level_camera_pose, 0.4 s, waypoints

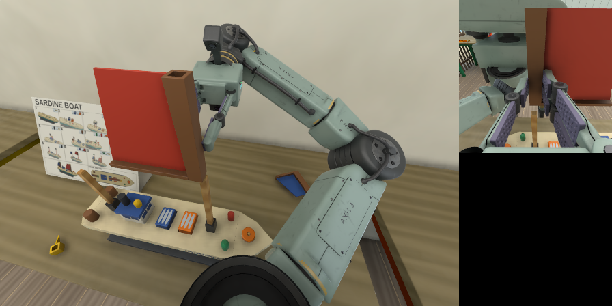R -44 145 184, -19 24 -95, -98 0 19, 21. Base. Head 12 44. Camera 1331, 0 70 72, 100 0 0
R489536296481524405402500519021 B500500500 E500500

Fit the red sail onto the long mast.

R490539299481524405402500520000
